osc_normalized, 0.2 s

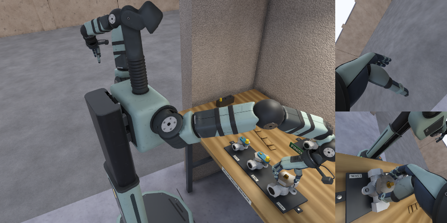R 386 -476 91, 0 0 -100, -51 86 0, 50, tips 10 6 104, 20 68 106, 5 69 106, -8 36 47. L 74 629 320, 0 3 -100, -31 -95 -3, 81, tips 13 10 103, 18 -89 104, 3 -89 105, -11 -90 102. Base. Camera -238 -703 810, 41 70 -58, 84 -54 -7

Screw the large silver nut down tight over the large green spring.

[0.000, 0.000, 0.000, 0.000, 0.000, 0.000, -0.27, 0.003, -0.018, -0.003, 0.001, 0.022, 0.001, 0.001, 0.022, 0.002, 0.000, 0.000, 0.000, 0.000, 0.000, 0.000, 0.000, 0.000, 0.000, -1.00, 0.000, 0.000, 0.000, 0.000, 0.000, 0.000, 0.000, 0.000, 0.000, 0.000, 0.000, 0.000, 0.000, 0.000, 0.000]
